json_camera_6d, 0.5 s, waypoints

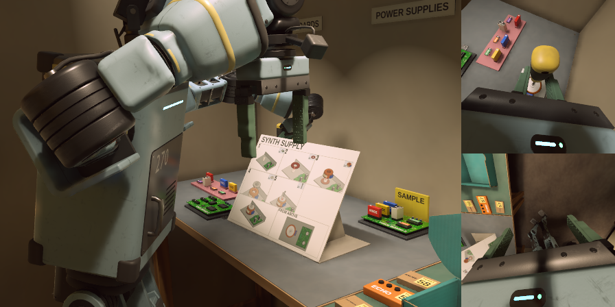R 66 -17 691, 5 98 20, -68 18 -71, 110. L 196 -46 1801, -46 57 68, 77 -13 62, 30. Base. Camera 518, -5 -98 -20
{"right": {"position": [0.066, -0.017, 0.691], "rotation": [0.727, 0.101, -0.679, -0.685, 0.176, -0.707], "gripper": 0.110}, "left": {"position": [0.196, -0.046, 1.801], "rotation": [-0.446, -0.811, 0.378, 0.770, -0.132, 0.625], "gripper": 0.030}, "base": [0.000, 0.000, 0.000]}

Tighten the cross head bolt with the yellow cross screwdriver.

{"right": {"position": [0.066, -0.016, 0.691], "rotation": [0.727, 0.103, -0.679, -0.685, 0.176, -0.707], "gripper": 0.110}, "left": {"position": [0.194, -0.043, 1.804], "rotation": [-0.446, -0.812, 0.377, 0.770, -0.132, 0.625], "gripper": 0.000}, "base": [0.000, 0.000, 0.000]}
